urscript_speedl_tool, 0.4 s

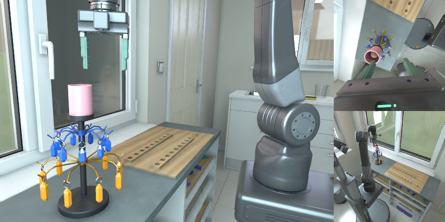R -150 4 575, 0 100 0, 100 0 6, 80. Base. Camera 381, 1 19 98, 100 -3 0

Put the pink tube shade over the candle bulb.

speedl(in_tool([0.001, 0.082, -0.002, 0.01, 0.00, 0.00]), a=5)
rq_move(70)
set_base([0.000, 0.000, 0.000])
